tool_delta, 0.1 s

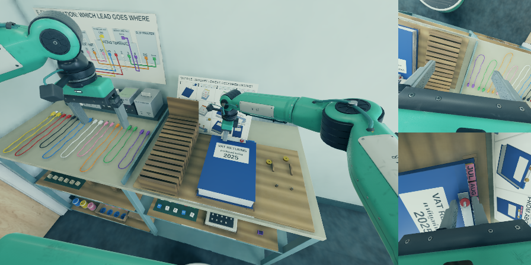R 130 584 564, 0 100 0, 24 0 97, 28. L -259 298 343, 0 100 0, -99 0 16, 110. Base. Camera 676, 0 70 71, 100 0 0

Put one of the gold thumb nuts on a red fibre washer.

R485497481500500500504 L500500500500500500500 B500500500
